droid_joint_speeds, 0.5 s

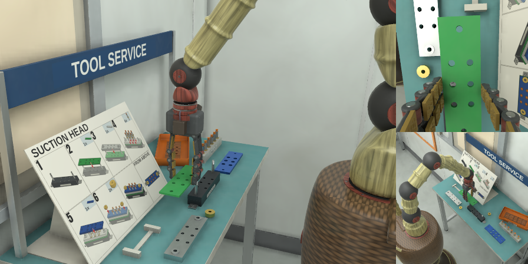R joints -6 9 38 97 1 35 -91, 532 60 110, -1 1 -100, 99 12 -1, 55. Torso joints 251. Base. Camera 45 985 605, 41 -85 -34, -90 -44 3

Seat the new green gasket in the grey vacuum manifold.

[0.43, 0.00, 0.02, 0.02, -0.01, -0.04, -0.43, 0.65, 0.000, 0.000, 0.000, 0.000]
